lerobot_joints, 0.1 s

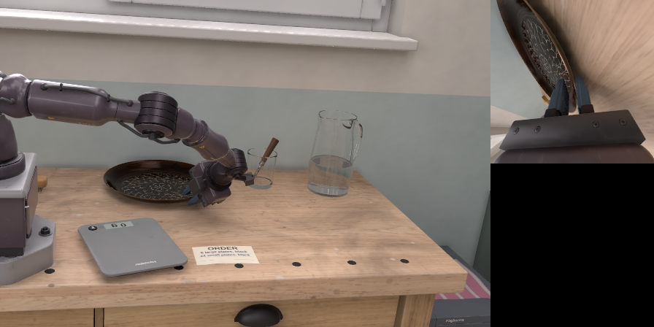R joints 16 89 56 69 -19 56 -14, 419 232 28, -37 63 -68, 34 -59 -73, 16. Camera 201 -1125 590, 23 92 -32, 97 -21 9
{"j1.pos": 15.9, "j2.pos": 89.3, "j3.pos": 55.6, "j4.pos": 69.0, "j5.pos": -19.0, "j6.pos": 56.2, "j7.pos": -13.6, "grip.pos": 17}

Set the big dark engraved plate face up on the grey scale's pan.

{"j1.pos": 15.4, "j2.pos": 90.4, "j3.pos": 56.3, "j4.pos": 69.5, "j5.pos": -20.4, "j6.pos": 54.9, "j7.pos": -12.5, "grip.pos": 17}
